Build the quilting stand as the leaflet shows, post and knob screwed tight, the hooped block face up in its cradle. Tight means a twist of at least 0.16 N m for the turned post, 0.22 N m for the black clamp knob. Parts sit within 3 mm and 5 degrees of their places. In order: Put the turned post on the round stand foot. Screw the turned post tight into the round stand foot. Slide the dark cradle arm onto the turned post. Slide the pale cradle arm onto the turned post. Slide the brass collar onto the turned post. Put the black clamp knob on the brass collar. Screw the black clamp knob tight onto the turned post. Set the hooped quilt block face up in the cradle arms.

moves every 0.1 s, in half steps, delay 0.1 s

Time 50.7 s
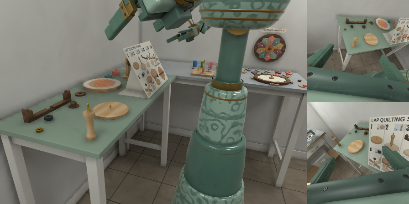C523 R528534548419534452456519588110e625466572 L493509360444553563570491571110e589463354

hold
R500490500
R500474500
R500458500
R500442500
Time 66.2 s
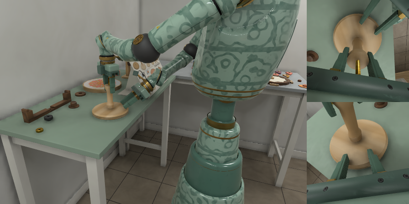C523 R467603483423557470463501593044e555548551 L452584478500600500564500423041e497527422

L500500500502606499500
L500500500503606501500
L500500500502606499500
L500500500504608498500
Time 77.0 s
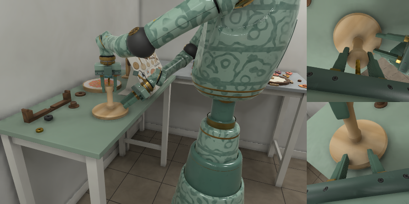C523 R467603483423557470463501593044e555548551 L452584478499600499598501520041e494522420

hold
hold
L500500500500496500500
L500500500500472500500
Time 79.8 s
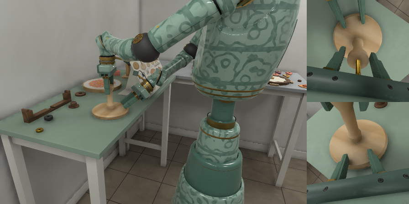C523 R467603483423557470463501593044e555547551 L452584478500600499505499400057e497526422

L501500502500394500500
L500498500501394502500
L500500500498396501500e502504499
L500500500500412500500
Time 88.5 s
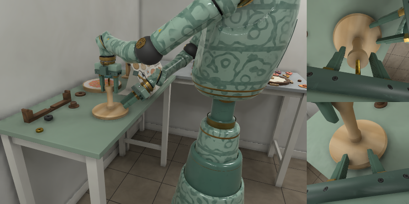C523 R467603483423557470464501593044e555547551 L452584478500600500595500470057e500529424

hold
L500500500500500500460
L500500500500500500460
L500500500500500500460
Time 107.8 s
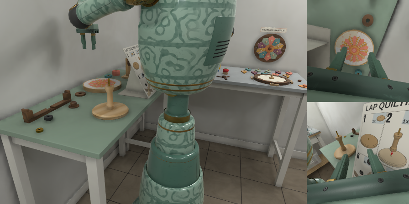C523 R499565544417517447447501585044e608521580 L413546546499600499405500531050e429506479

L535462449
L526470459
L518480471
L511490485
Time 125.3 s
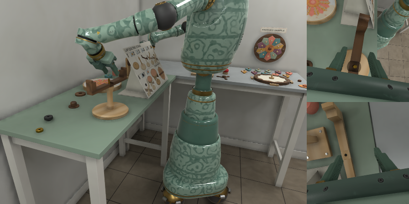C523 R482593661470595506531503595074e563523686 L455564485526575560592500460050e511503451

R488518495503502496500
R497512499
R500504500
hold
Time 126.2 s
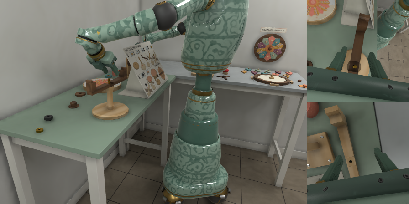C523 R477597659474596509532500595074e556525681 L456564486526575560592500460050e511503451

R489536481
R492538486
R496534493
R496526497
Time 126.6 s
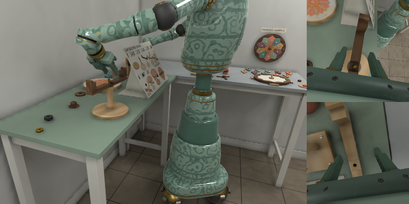C523 R475604656474596509532500595074e553528675 L455564485526575560592500460050e511503451

R498518501
R500510500
hold
hold
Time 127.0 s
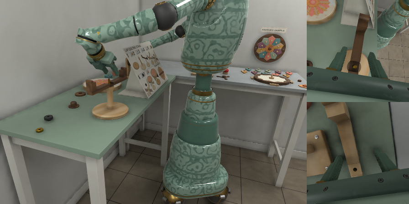C523 R474609656474596509532500595074e552530673 L455564486526575560592500460050e511503451

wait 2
R500500500500498500460
R500500500500498500460
R502498499500500500460
R503498501500500500466
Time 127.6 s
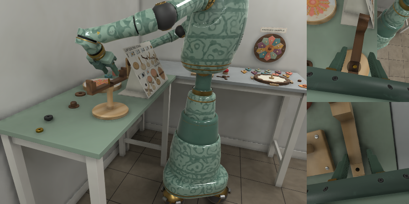C523 R474609655474596509531500595034e552530673 L456564485526575560592500460050e511503451

R502498503 L501496502
R504488511 L500484500
R508472518 L502468499
R512452525 L502450499
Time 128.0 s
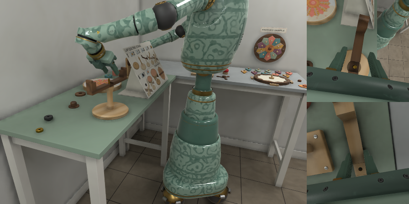C523 R474608657474596509531500595027e553529674 L455563486526575560592500460050e511502450

R512432530 L500438500
R505414522 L501446502
R498402513 L501462502
R492396507499502498500 L500480500
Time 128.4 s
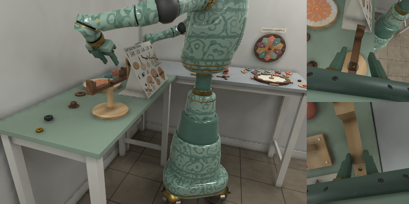C523 R477594662473596509531500595027e557523682 L456551486526576560592501460050e512496448

R491394505 L502494499502500499500
R494394501501500497500 L502500499
R497394499
R499396498
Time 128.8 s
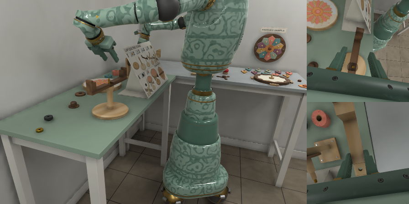C523 R475571663474596509532500595027e556514688 L456549486526575561592500460050e512495447

R500396496
R502394492
R504396491498500501500
R503406494
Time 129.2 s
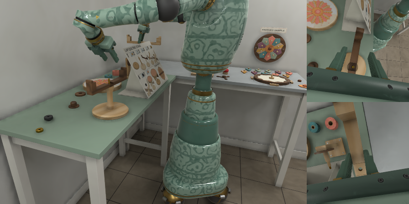C523 R475549663475596509532500595027e553503691 L456549486526575561592500460050e512496447

R503418494500500500500
R502440495
R502460495
R501478497
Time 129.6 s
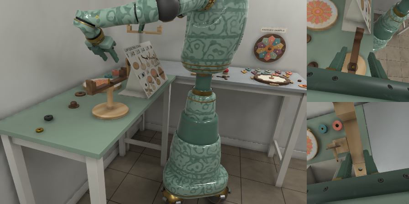C523 R476532661474596509532500595027e551494692 L456549486526575561592500460050e512496447

hold
hold
hold
B500502500
B501506500
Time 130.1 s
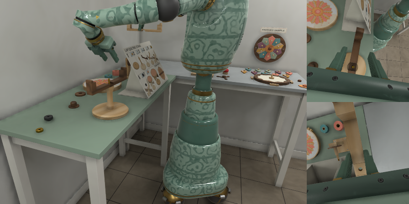C523 R476529661474596509532500595027e551492692 L456549486526575561592500460050e512496447

B502512500
B503519500
B503526501
B504531501
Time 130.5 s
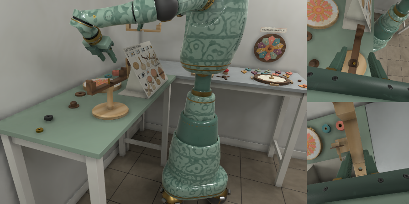C523 R474529657474596509532500595027e549492688 L453549481526575561592500460050e510496443

B505537500
B506541500
B507545501
B507549501
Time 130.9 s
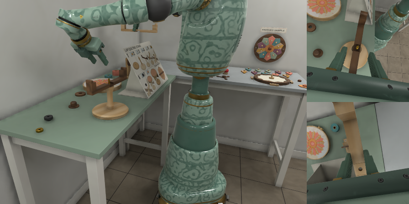C523 R466529642474596509532500595027e541492674 L446549467526575561592500460050e503496429

B507553501
B507554501
B508555500
B508555500
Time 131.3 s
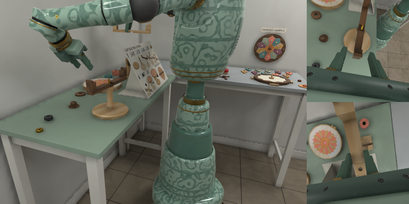C523 R455529621474596509532500595027e530492653 L436549445526575561592500461050e493496408

B508555501
B508555501
B507552501
B506549501
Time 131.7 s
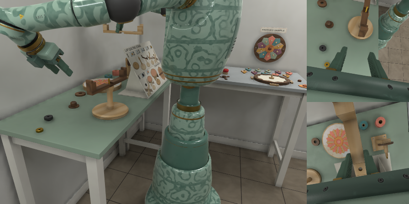C523 R444529599474596509531500595027e519492631 L425549423526575561592500461050e482496386

B506547501
B506542500
B506537500
B505532500
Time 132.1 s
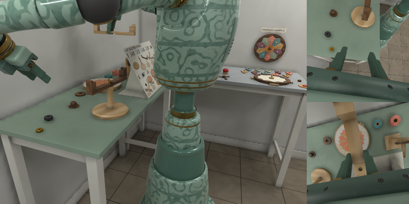C523 R435529580474596509531500595027e510492612 L416549404526575561592500461050e473496367

B504526500
B503520501
B502514501
B501507500
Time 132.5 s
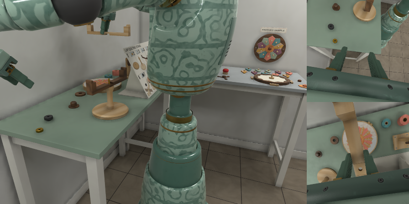C523 R429529569474596509531500595027e504492601 L410549393526575561592500461050e468496356

hold
hold
hold
hold
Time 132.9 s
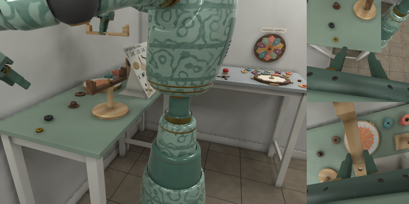C523 R428529568474596509531500595027e503492600 L410549392526575561592500461050e467496354

hold
R503502485
R504508470499502498500
R507514453498502496500
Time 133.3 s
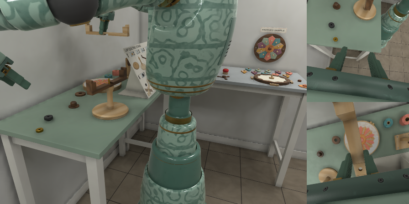C523 R428529566474596509531500595027e503492600 L410549392526575561592500461050e467496354

R508518434497502495500
R511522419499502494500
R510524410499502494500
R513526407497502495500
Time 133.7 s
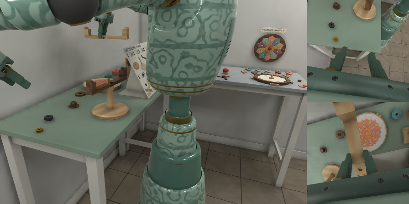C523 R430534550478597508533500594027e494493593 L410549392526575561592500461050e467496354

R516528407498504496500
R517530409498504496500
R515532410
R518534411500502500500
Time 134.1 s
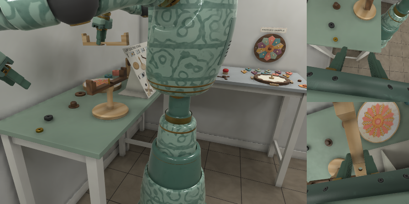C523 R433540533481598508536500593027e487494586 L410549392526575561592500461050e467496354

R520534412
R523536412499502503500e469524442
R524536414500504504500e472528440
R525538416503504505500
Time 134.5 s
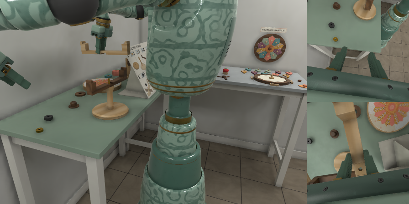C523 R437548513480598508537500593027e479498574 L410549392526575561592500461050e467496354

R523538417503502505500
R523538417500502504500
R523538421500502504500
R524542435
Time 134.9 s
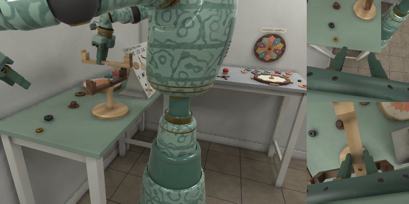C523 R442557494477597511540499592027e474503558 L410549392526575561592500461050e467496354

R520542448499500503500
R515534465
R510522481
R507512492
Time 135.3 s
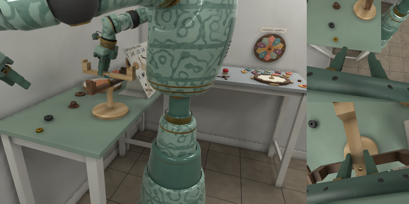C523 R446566482475596511540500591027e473508547 L410549392526575561592500461050e467496354

hold
R500498500
hold
hold
hold
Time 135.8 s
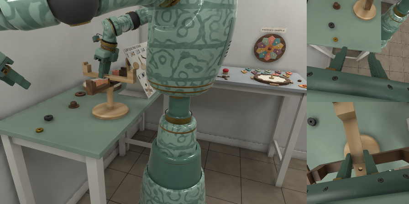C523 R446568481475596511540500592027e473510546 L410549392526575561592500461050e467496354

R501500502502498499500
R500502504502496499500
hold
R501500502
hold
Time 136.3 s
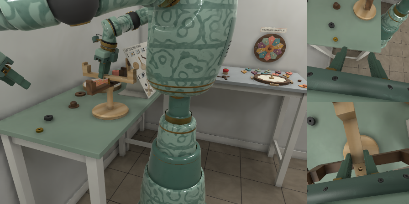C523 R446568482475596511538499592027e473510547 L410549392526575561592500461050e467496354

hold
R503500501501500497500
R503502501
R500506500e505510497
R500510500
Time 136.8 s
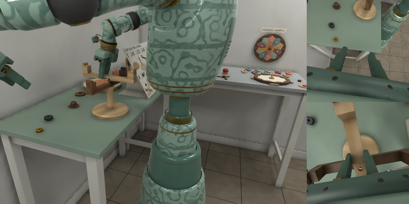C523 R447568482476596512539498592027e473510546 L410549392526575561592500461050e467496354

R501510502
R503510501
hold
hold
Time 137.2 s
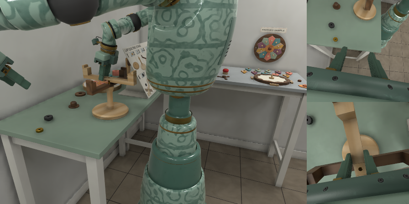C523 R447571482476596512538498592027e474512546 L410549392526575561592500461050e467496354

hold
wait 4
R501504502
R499510503
R499512503
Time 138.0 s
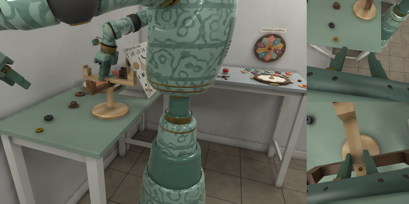C523 R447571482476596512538499592027e475513546 L410549392526575561592500461050e467495354

R501512502
R501512502499500503500
R501510502
R501512502500500500500
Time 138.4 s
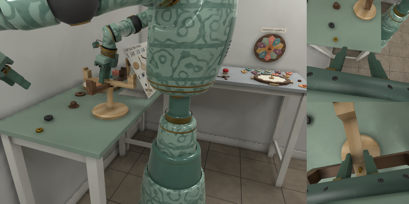C523 R446574482475596511539499592027e476514546 L410549392525575561592500461050e467495354

R502512499
hold
hold
hold
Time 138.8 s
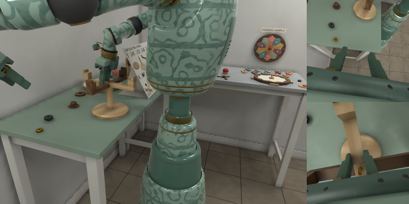C523 R446576482475596511539499592027e476516546 L410549392526575561592500461050e467495354

R501502502500500500523 L500498500500500500497
hold
R500500500
L503500501
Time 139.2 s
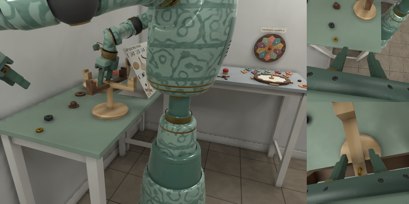C523 R446577482475596511539499592050e476516546 L410549392526575561592500461047e467496355

R502496499 L501502502
R502486499 L498508508500496500500
R503472501 L493514517500490500500
R504454503 L489526526500482500500
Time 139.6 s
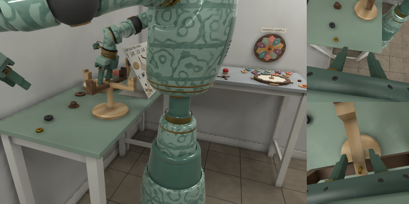C523 R447575482475596511539499592050e476515546 L409551393524575562593500463047e467496355

R501440506 L487536534500476500500
R494428519 L484544543500472500500
R487422534 L481548549500468500500
R484424545e492450541 L477552551498466501500
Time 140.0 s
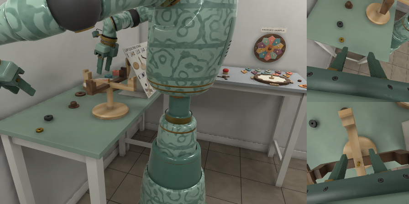C523 R446561485475596511539499592050e473507549 L406559401513575565598500481047e468498355

R481424549e498452542 L477554551498464501500
R481426549e501448543 L479552550501464502500
R482428546e503448539 L479552550501466502500
R484436543e504456532 L478554548500466500500
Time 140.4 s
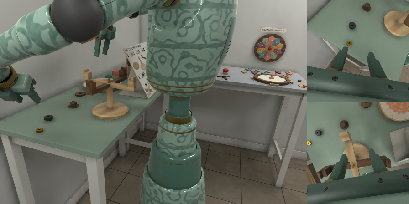C523 R442544495475596511539499592050e472495559 L401571413495575566600500507047e468503356

R485446535 L478552548500464500500
R489462526 L479552550498464501500
R493474517 L480552547498466501500
R498488508 L482552539500472500500
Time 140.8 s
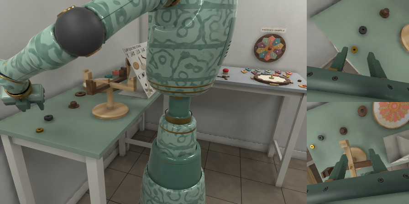C523 R439534502475596511539499592050e473487565 L396583423478575563594500533047e467511359

R499496503 L487550530500478500500
L493542517
L498530505
L502516499
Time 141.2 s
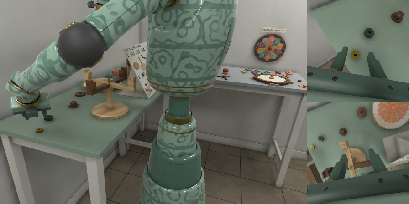C523 R438533503475596511539499592050e473486566 L393593429470574560590500545047e466518365

hold
hold
hold
L498514505501498502500
L496530509
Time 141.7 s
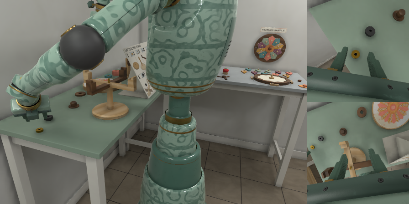C523 R438533503475596512539499592050e473486566 L393594429470574560590500545047e466519365

L493542513
L493548513
L495542512
L498530508
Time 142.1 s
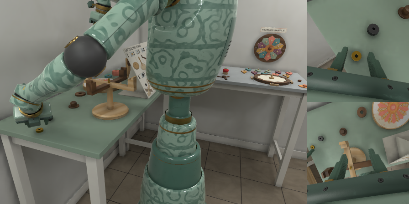C523 R438533503475596512539499592050e473486566 L392603431469574560589500545047e465526371

L499514503
L500504500
hold
hold
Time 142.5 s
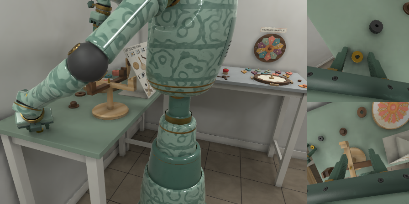C523 R438533503475596512539499592050e473486566 L391607432469574560589501545047e465529375

hold
hold
hold
L501498502
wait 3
L500498500498500501460
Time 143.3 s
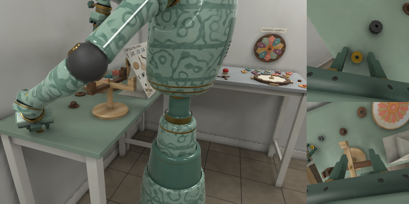C523 R438533503475596512539499592050e473486566 L391607432469574560589501545047e465529374

L500498500498500501460
L500500500500500500462
hold
L504492503
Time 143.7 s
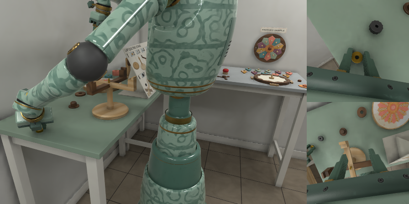C523 R438533503475596512539499592050e473486566 L391607432469574559589501545026e465529374

L504478507
L508460514498504501500
L520444524497512499500
L535436536494520497500
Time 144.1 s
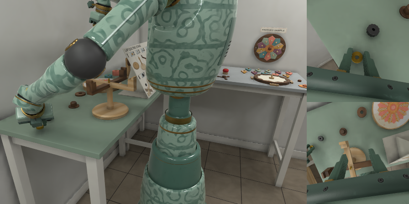C523 R438533503475596512539499592050e473486566 L392602434469574559590502544026e464525372

L549434549489528497500
L559434554489534497500
L562436555491536496500
L563436557493536495500
